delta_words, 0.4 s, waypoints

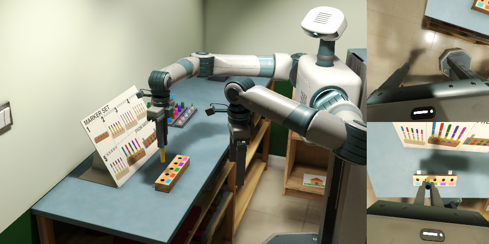R -84 866 1635, 1 100 0, 48 -1 88, 15. L 159 755 1253, 0 100 0, -4 0 100, 128. Base. Camera 1836, 0 43 90, 100 0 0

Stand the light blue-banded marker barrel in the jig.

R down 38 near 58 tipaway 0 close 15 L right 0 tipaway 0
